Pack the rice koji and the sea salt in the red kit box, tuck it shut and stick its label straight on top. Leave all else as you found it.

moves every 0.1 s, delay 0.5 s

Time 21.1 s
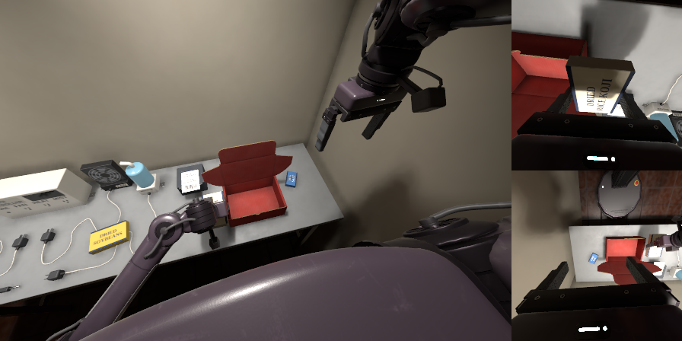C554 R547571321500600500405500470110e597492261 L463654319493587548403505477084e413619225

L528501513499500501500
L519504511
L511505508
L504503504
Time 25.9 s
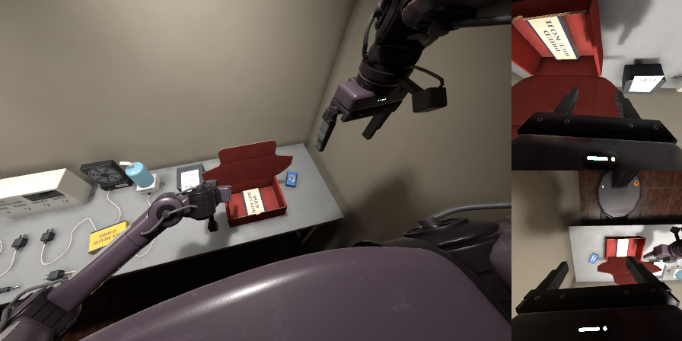C554 R547571320500600499405499470110e597492261 L463644334502576565400504498064e397606239

L484491494500503501500
L492495497
hold
hold
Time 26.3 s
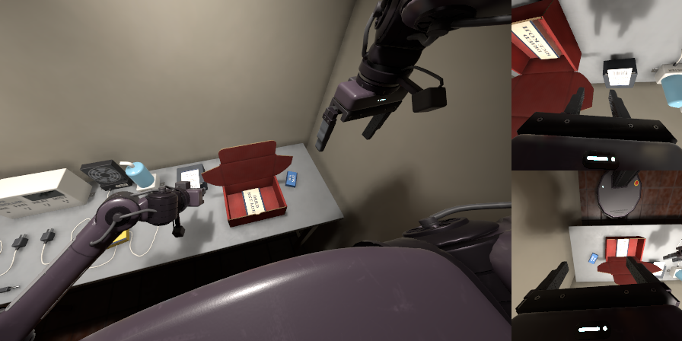C554 R547571320500600499405500470110e597492261 L444638328504577564400502504046e388601228

hold
hold
hold
hold
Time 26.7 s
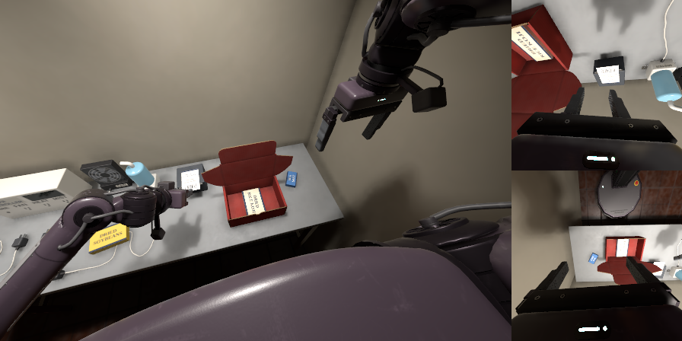C554 R547571320500600500405500470110e597492261 L436634326505578563400501507046e384596224

hold
L501500499 B500503496
B500510484
B499521467
B499531452
L496499496501500500500 B499538442
B500542436
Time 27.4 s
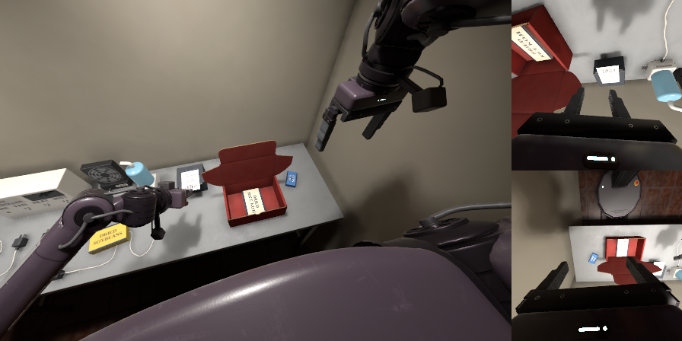C554 R547571320500600500405500470110e597492261 L436634326505578563400501507046e384596225

B500542435
B500538440
B500532450
B500523463
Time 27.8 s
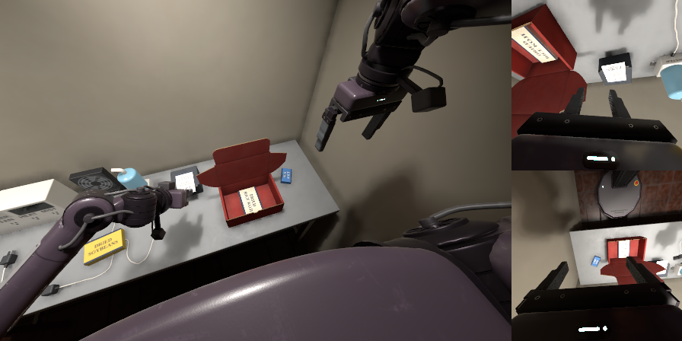C554 R546571320499600499405499470110e595492260 L436634325504578563400500507046e382596223

B500513479
hold
hold
hold
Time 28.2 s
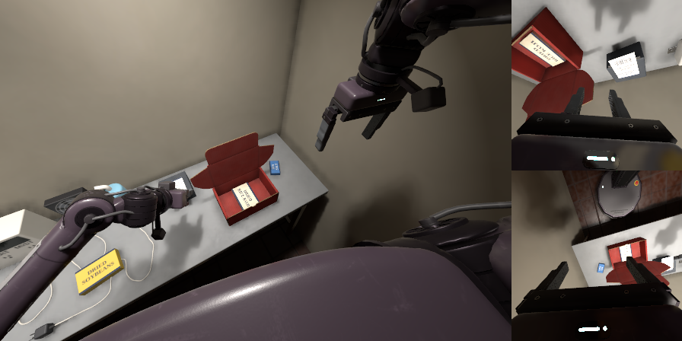C554 R547570321500600500405500470110e598492262 L437634326505577563400500507046e385596225

hold
hold
hold
R505504505500498504500e511510506
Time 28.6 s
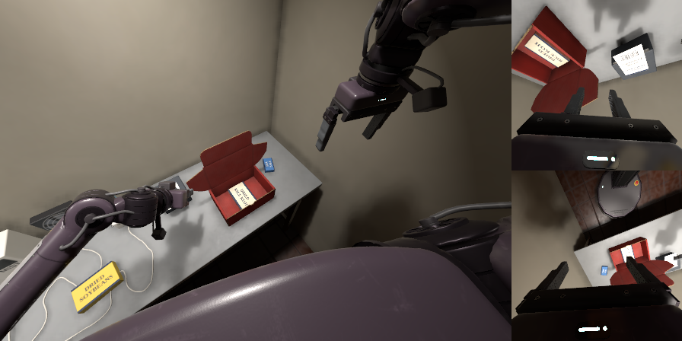C554 R548571321500600500405500470110e599492261 L437634326505577563400500507046e385596225

R515508512501497509500e522520506
R524508514502498514500
R528507512503500519500
R523509508504502522500e534545480
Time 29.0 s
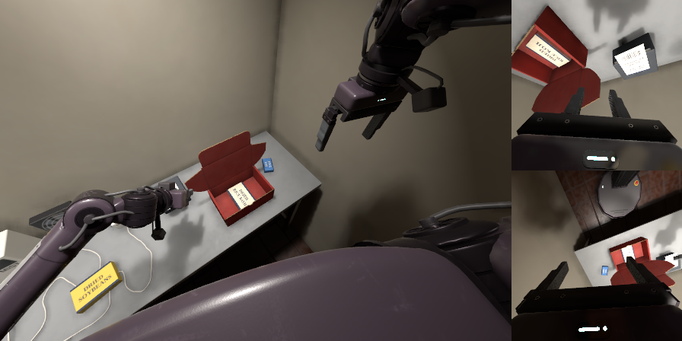C554 R547571320500600500405499470110e597492261 L436634326504577563400500507046e384596224

R514510506505503523500e527542475
R501512504507504523500e518534470
R492516502508504522500e512529468
R484521502509504522500e509530471
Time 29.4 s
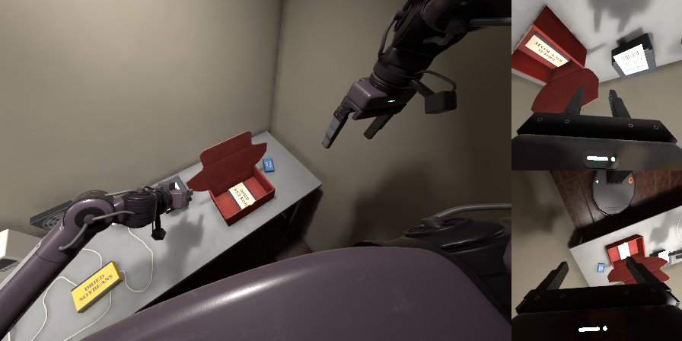C554 R553574325487599501406488467110e607501261 L437635326505577563400500507046e385596224

R477525503510505523500
R471530505511505521500
R467532507512504519500
R465534508512503516500
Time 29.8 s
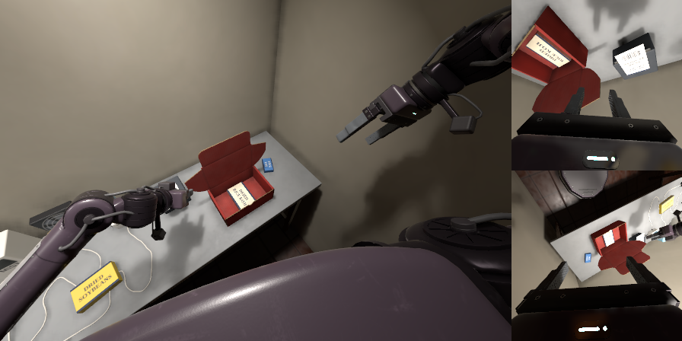C554 R558578329453588509415458468110e618519249 L436634326504577563400500507046e383596224

R466535510512503512500
R467536512512501509500
R468537514512500506500
R470538516511499502500
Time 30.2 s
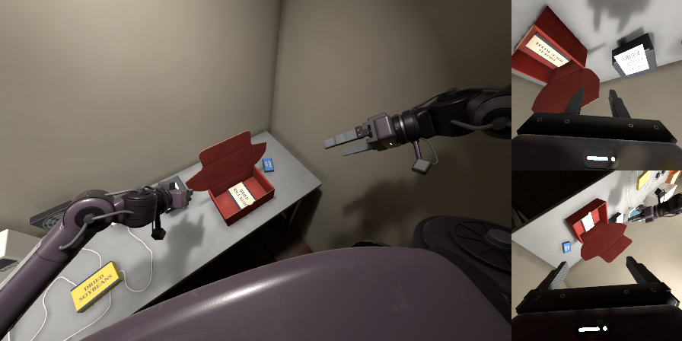C554 R549589331428565525431437465110e622532239 L436634326504577563400500507046e384596225

R472539518511497500500
R474538521511495498500
R477539523511494495500
R481539527511493491500
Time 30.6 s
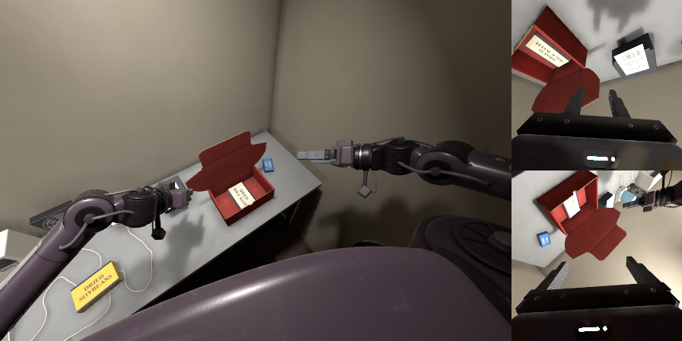C554 R534604337417543537444431454110e625540250 L436634326504577563400500507046e384596225

R484539529510491489500
R488537531510488486500
R492535533510486484500
R496532534509485482500e471509538
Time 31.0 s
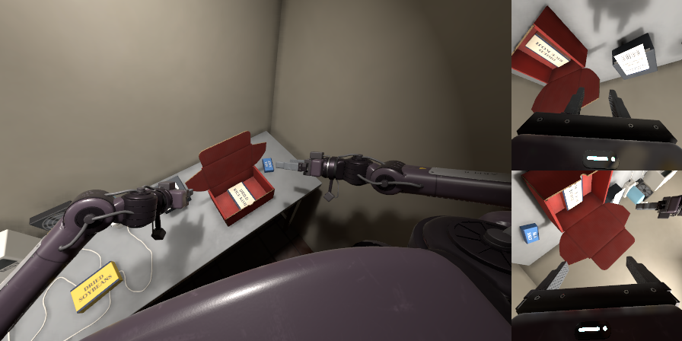C554 R521621346415534539448440440110e623551273 L436634326504577563400500507046e384596224

R500530532508485481500
R504526530507484481500
R506525526505483481500
R507521525505483481500
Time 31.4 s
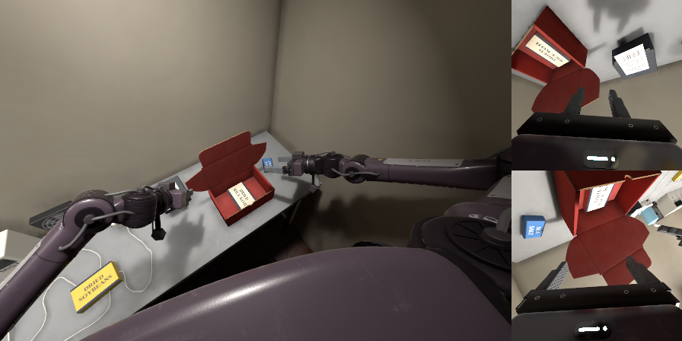C554 R514639359415542533450459424110e614562291 L437634325504577563400500507046e384596224

R507520523505483481500
R508518521504483481500
R508516519503483482500
R506513516502484484500
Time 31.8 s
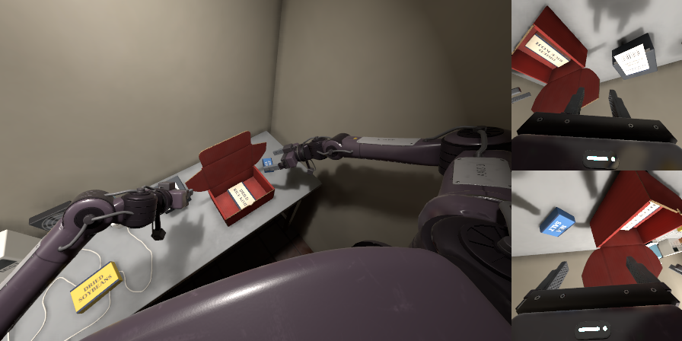C554 R514652374423561519463482409110e602564306 L437634325504577563400500507046e384596224

R503511512502486487500
R502508508502489491500
R502506504501492493500
R501503501501495496500
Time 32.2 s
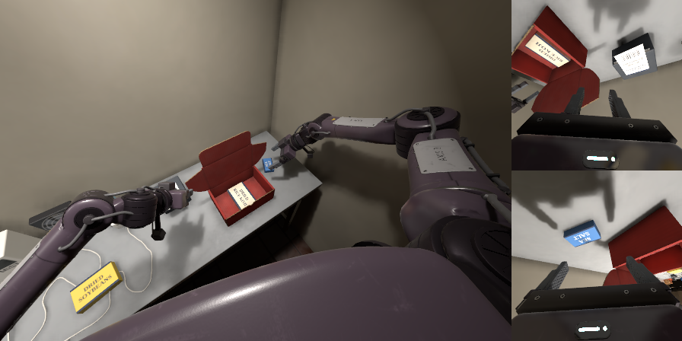C554 R517662385440580505487496401110e583563319 L437634325504577563400500507046e384596223

hold
hold
hold
hold
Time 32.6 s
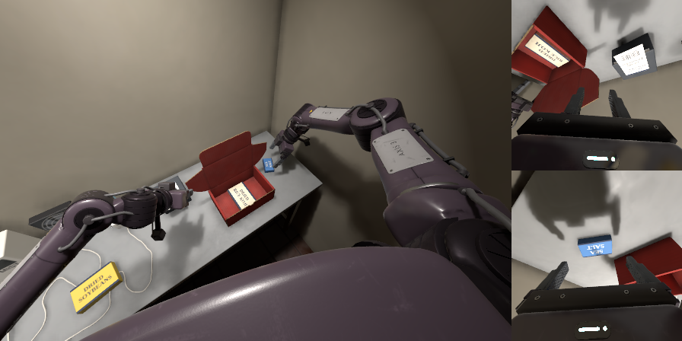C554 R519667391456590496508500400110e564564325 L437634325504577563400500507046e384596223

hold
R501498496
hold
hold
hold
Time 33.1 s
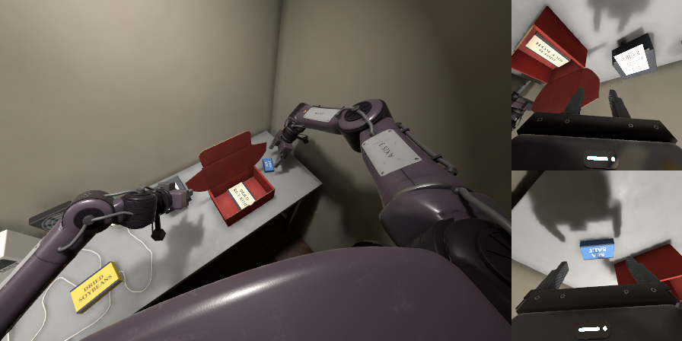C554 R519668392460591495513500401110e560565325 L437634325504577563400500507046e384596223

R497510497
R493522496500501500500
R490526496
R490524497500500500482
R492519496
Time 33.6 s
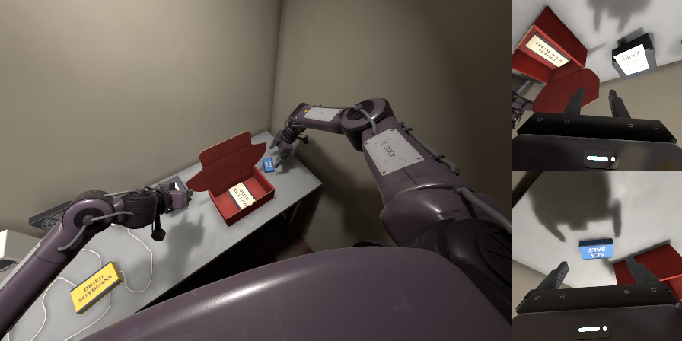C554 R520668391460591495513500401110e561564325 L437634325504577563400500507046e384596223

R494513497
R498506497
hold
hold
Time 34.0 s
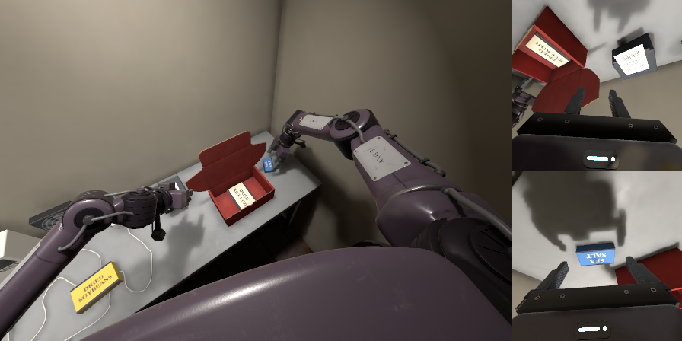C554 R517676391460591495512500401110e555571324 L437634325504577563400500507046e384596223

R501498497500500500486
hold
R500498497
R500498497500500500497
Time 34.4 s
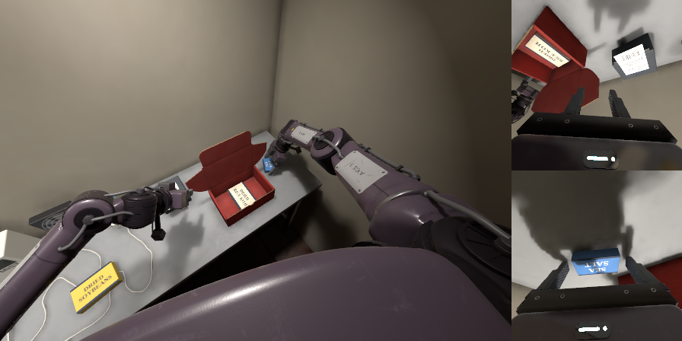C554 R514683390460591495512500401100e547580321 L437634325504577563400500507046e384596223

hold
hold
hold
hold
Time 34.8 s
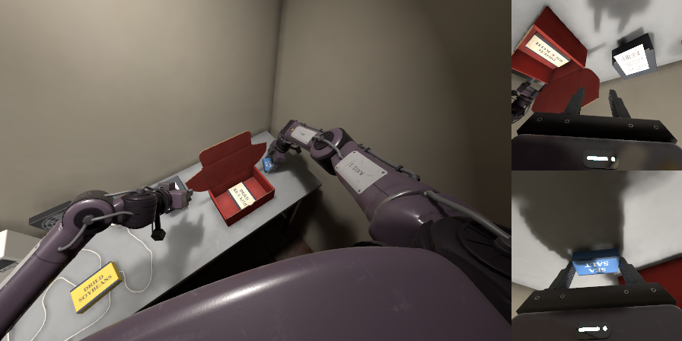C554 R514683391460591495512500401079e547580321 L437634325504577563400500507046e384596223

hold
R501498496
R501497495
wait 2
R501497497
hold
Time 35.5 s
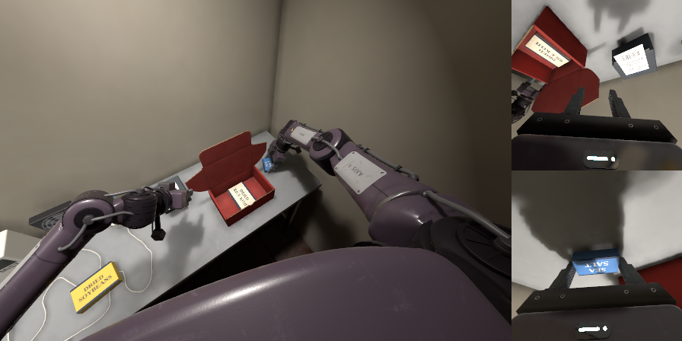C554 R514683391460591495512500401079e547581321 L437634325504577563400500507046e384596223

R502496497501501500500 L501500499
R506486496501504500500 L503503502
R511475494500508500500 L505505505499500500500
R516468488500512500500e552471503 L505505505
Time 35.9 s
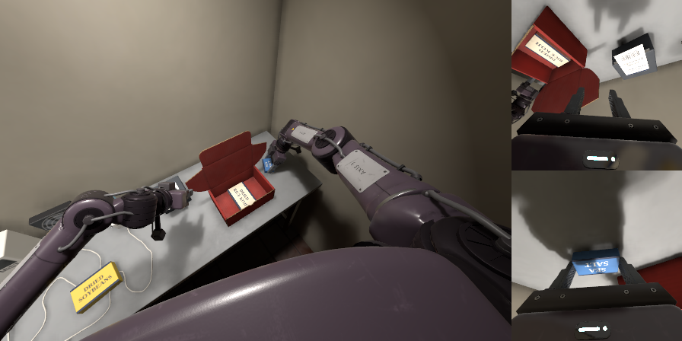C554 R514683390460591495512500401079e548580321 L437634325504577563400500507046e384596223

R518466483500514499500e557479493 L503505504
R514465478500516499500e555485486 L501503502
R508467471500519499500
R497471466500520499500
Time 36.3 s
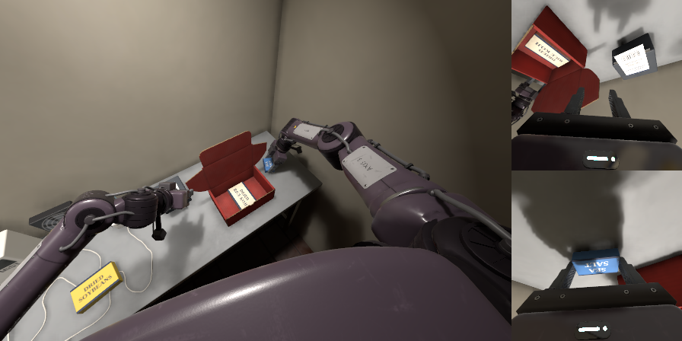C554 R515681390460592496510500400079e554575323 L437635326504577563400500507046e385597224

R485474462500521499500
R475479460500520499500
R469483460500519500500 L499500499
R465487462499518501500 L499500499
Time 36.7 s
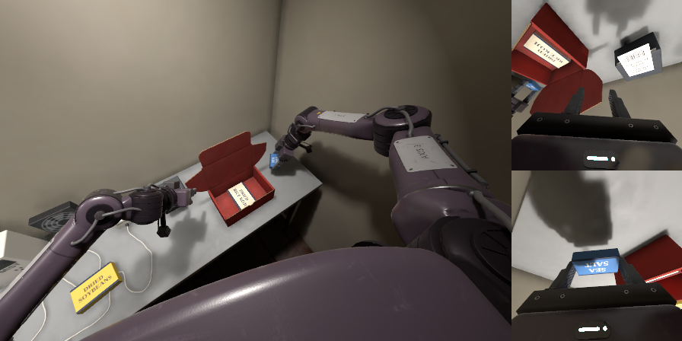C554 R522666384461592506488501401079e579564320 L438637328504578562400500507046e386598225

R463490463499517501500e487503509
R462492464500516501500e479504513
R462493465500516502500e472505515
R465497468500515502500
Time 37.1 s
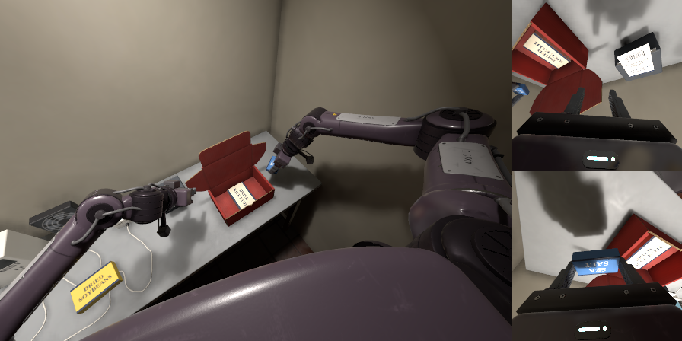C554 R517655368467593518457502410079e594561313 L438637328504578563400500507046e386598226

R470501473500513502500
R477505482500511501500
R484508492501509501500
R491507497501506501500
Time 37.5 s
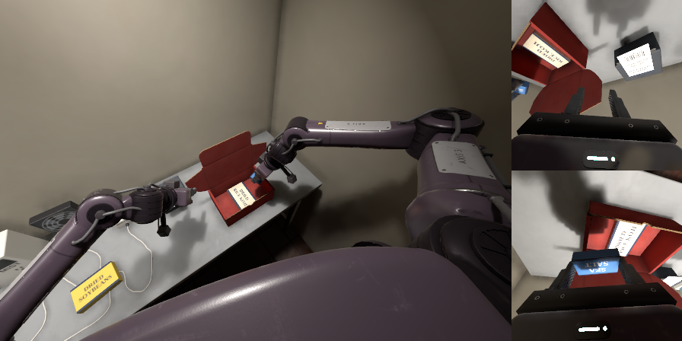C554 R501650352472592527434502425079e590562316 L438637328504578563400500507046e386598226

hold
hold
hold
hold
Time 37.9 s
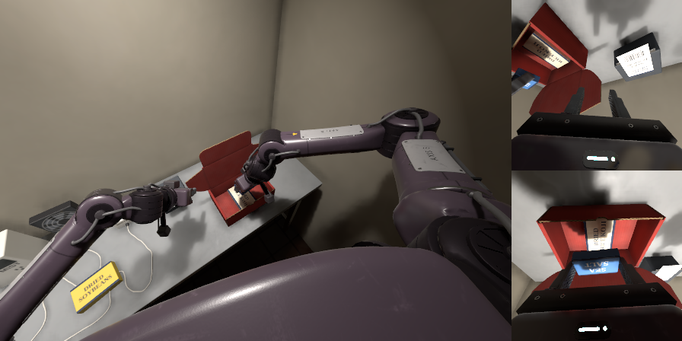C554 R488651341476591532420500440079e577566321 L438637328504578563400500507046e386598226

hold
hold
R500500501
R501501502
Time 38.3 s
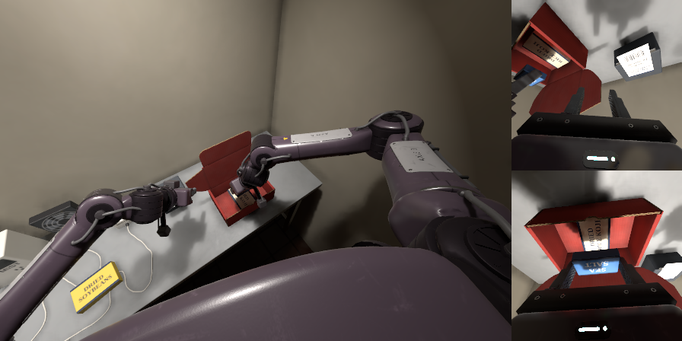C554 R485653341477591534417500444079e574568322 L438637328505578563400500507046e386598226

hold
hold
hold
R497509502
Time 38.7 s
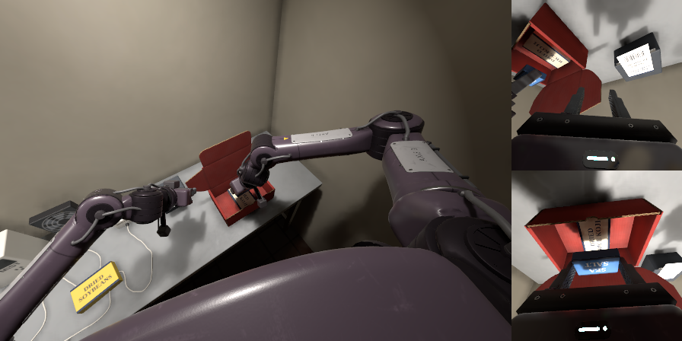C554 R485653341477591534417500444079e574568322 L438637328505578563400500507046e386598226

R495520506499500500500
R496528505
R497532503500500500500e490511499
R500531500
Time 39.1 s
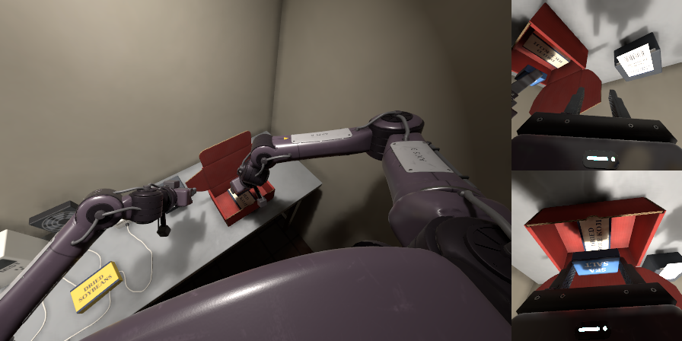C554 R485653342477591534417500444079e574568322 L438637328505578563400500507046e386598226

R501526499
R501520498
R501515498500500500519
R501508499
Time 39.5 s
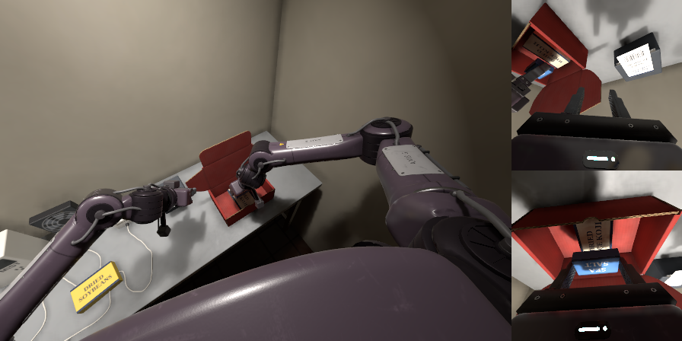C554 R484663344477592533417500444079e572572321 L438637328505578563400500507046e386598226

hold
hold
hold
hold
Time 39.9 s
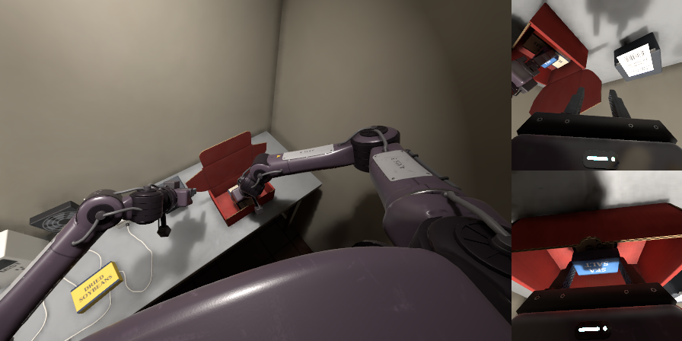C554 R483675344477591533417500444079e569577321 L438638328504578563400500507046e386598226

hold
hold
R501488500
R501476502500499500500e503488504
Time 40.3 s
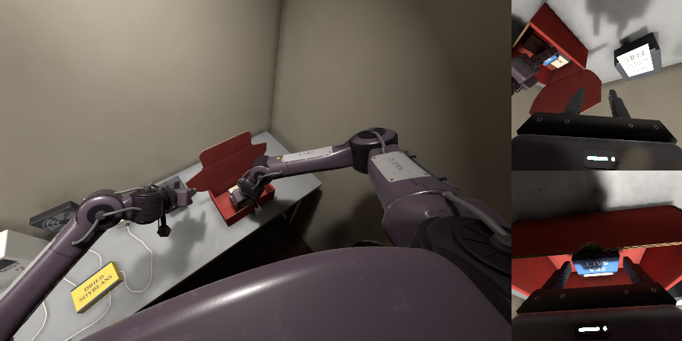C554 R484676344477592533417500444098e569578320 L438638328505578563400500507046e386598226

R503468506500498500500e506483505
R505465511500497500460e509483503
R506468515501496501460e510484501
R506474517501496501460e509486501
R505482515501497501500e507491500
R503489511501498501500e505494500
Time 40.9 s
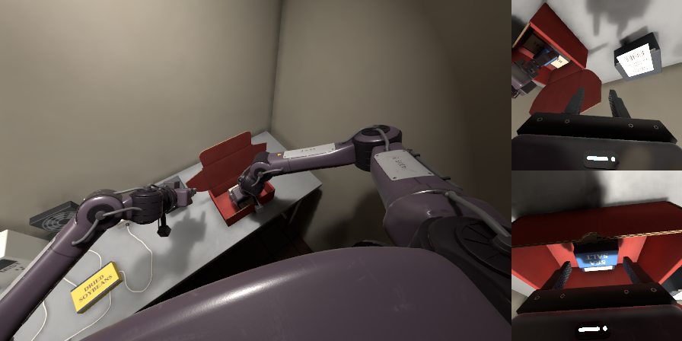C554 R484671344477591533418500443098e570575321 L438638328505578563400500507046e386598226

R502495506501499501464
R501498502
hold
hold
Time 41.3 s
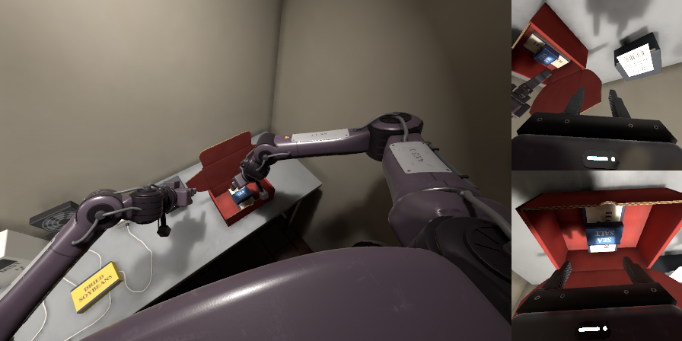C554 R486657351474591533421500439097e575568322 L438638328505578562400500507046e386598226

hold
hold
hold
B497501495
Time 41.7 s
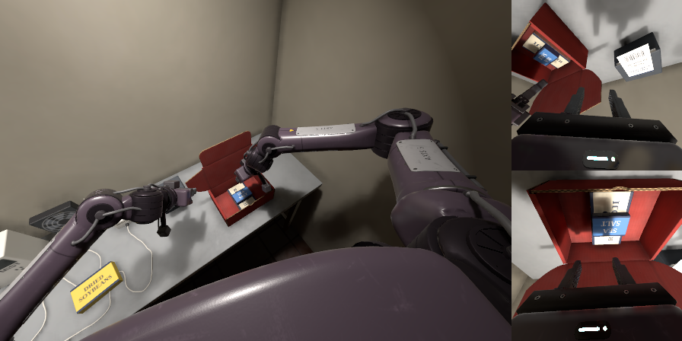C554 R487654354473590533422499437058e577566321 L438637328505578563400500507046e386598226

B487507481
B474515463
B466520451
B465520450
B472516459
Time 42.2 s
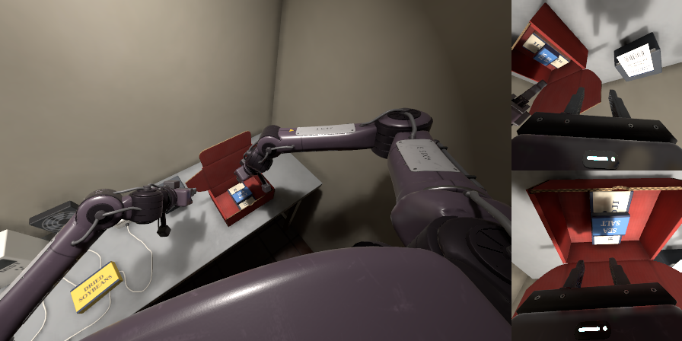C554 R486654354473590533422499438046e576566321 L438637328505578563400500507046e386598226

B484509477
hold
hold
hold
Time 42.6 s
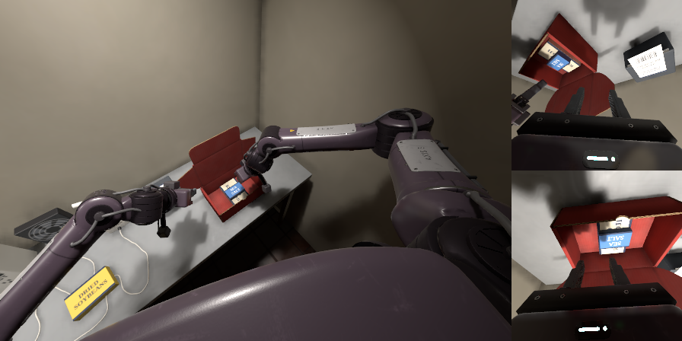C554 R487655353473590533422499438046e577566319 L438638327504578562400500507046e386598223

hold
hold
hold
hold
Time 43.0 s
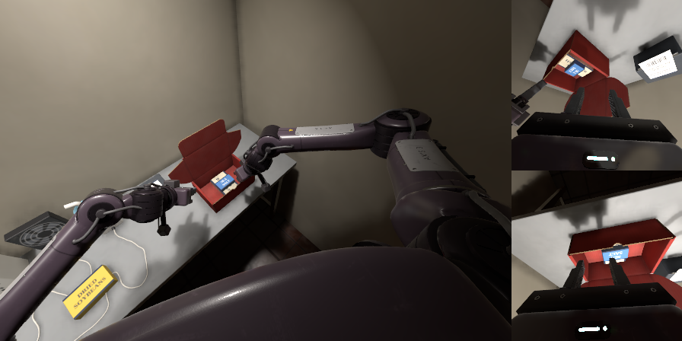C553 R486654356473590534422500438046e576567325 L438637330504578563400500507046e386599229

hold
R500501501
hold
R501496505501498501500 L495497500500499499500
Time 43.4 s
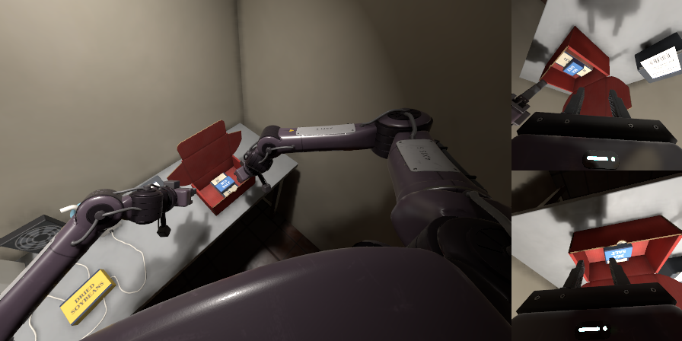C554 R487655354473590533422499438046e577566320 L438637328505578562400500507046e386598225

R500491516504494504500 L484495504500497497500
R501487528505489506500 L474495508500493498500
R503486539506483508500 L467497510500490501500
R503484545506480509500 L470501511500490502500
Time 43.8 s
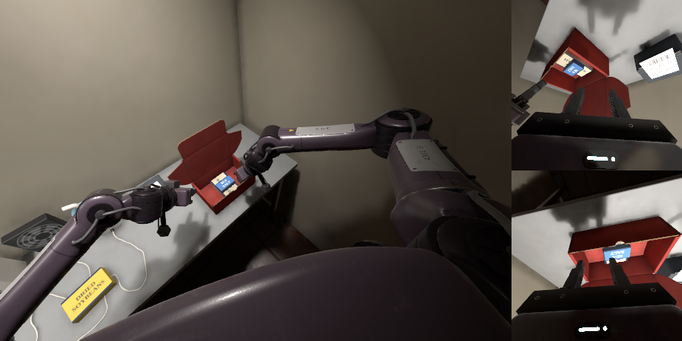C554 R486655354473590533422499438046e576566321 L438638328505578562400500507046e386598226

R505483546505478508500e501491501 L480504511500492502500
R505481545504477505500e490489506 L489503507500495502500
R504481543503478503500e476490513 L496501502
R502482539501480502500
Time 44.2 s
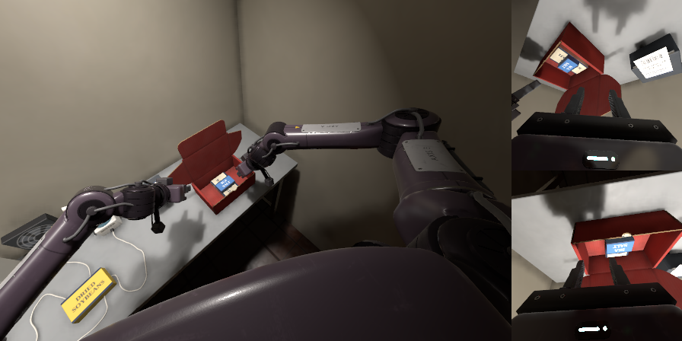C554 R487652362465587534428499430046e580565321 L431636331503578563400503501046e385597226

R499483534501483501500
R497489525502486501500
R496494516502489501500
R498498507501493501500
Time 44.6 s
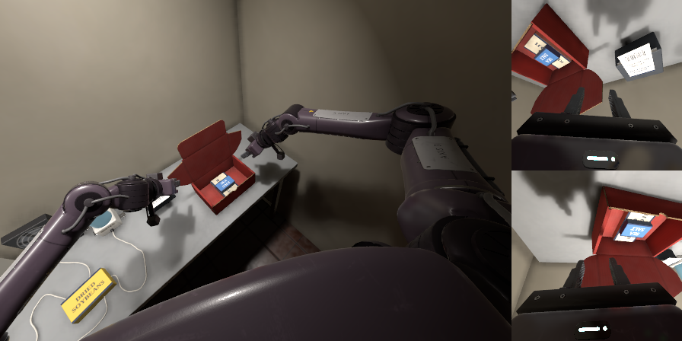C554 R488644382446580525455498411046e581561320 L421637335493578562401500489046e385597227

hold
R501499499
hold
hold
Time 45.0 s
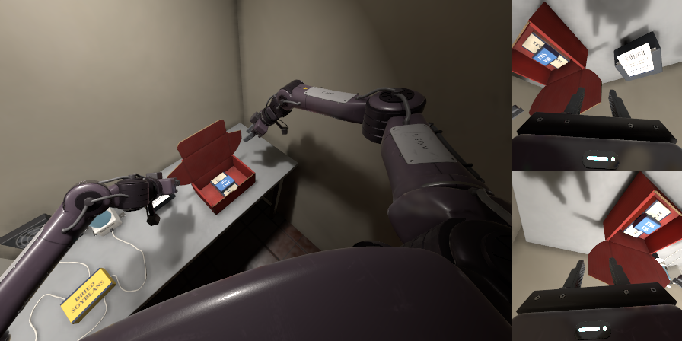C554 R488638398439578511481499402046e567558325 L421637335493578562401500489046e385597227

hold
hold
R500499496
hold
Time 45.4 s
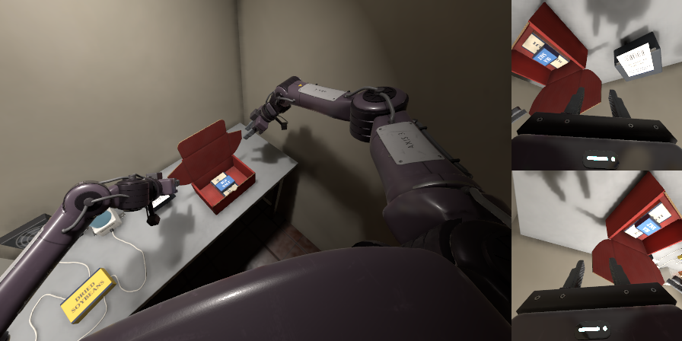C554 R487637400437578508487500401046e562558326 L421637335493578562401500489046e385597227

hold
R500499498
hold
R499501498 L500501500
R494508499 L500508506
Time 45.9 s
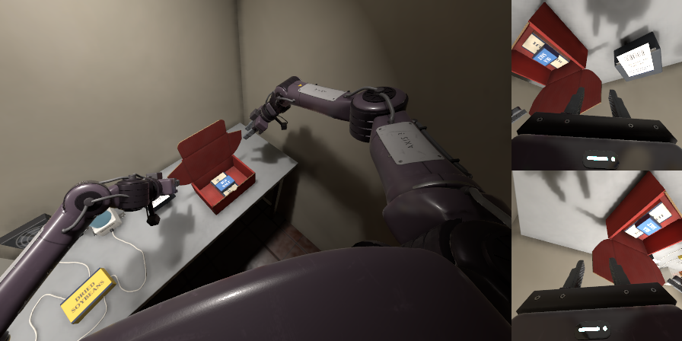C554 R487637400437578508487500401046e562558326 L421637335493578562401500489046e385597227

R488516500 L499516513
R484520500 L499520517
R484520500501501499497 L499520516501499499497
R490516494500503499500 L503514510501497499500
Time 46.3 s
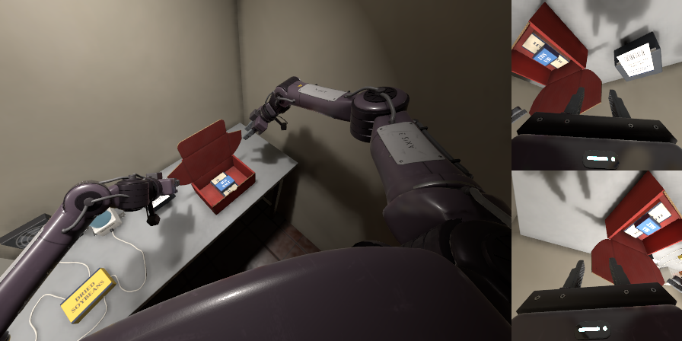C554 R487637400437578508487500401046e562558326 L421637335493578562401500489046e385597227

R498509489500505500500 L508508502501496500500
R505502486501507501500 L514503496500494501500
R509499484500508500500 L517500492500492500492
R507499482500508500491 L517499492501491500500
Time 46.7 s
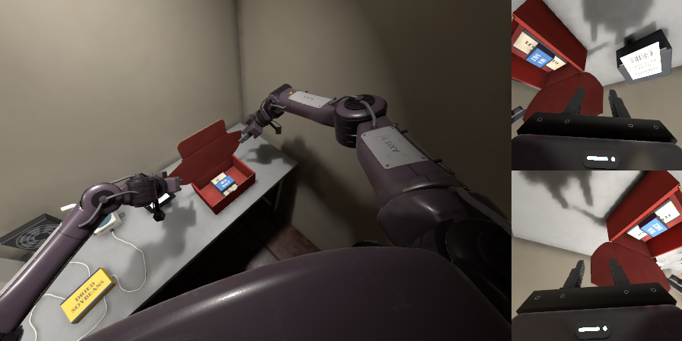C554 R481645401438578508487500401046e555562326 L421645341493578562401500489046e387599229

R501499481500508501485 L517499495501491500494
R497499481500508502500 L516499497500491500500e511506512
R498500484500509501494 L514499498500490500494e511505513
R498500486500509500500 L512499499501490500500e511506512
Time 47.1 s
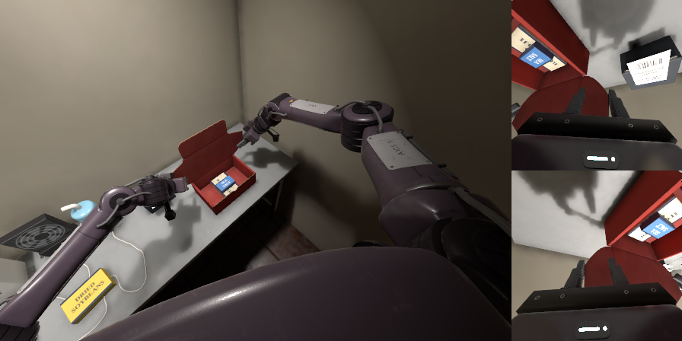C554 R481649397439578515477501403044e559565325 L424649342488578561402500480037e390601231

R498501486500510501494 L512500499501490500494e511506512
R498501487500510501500 L511500500501490500500e511504514
R497501488500509500496 L510499501500490500496e511503516
R496500489500509500500 L509499502500490500500e512503516
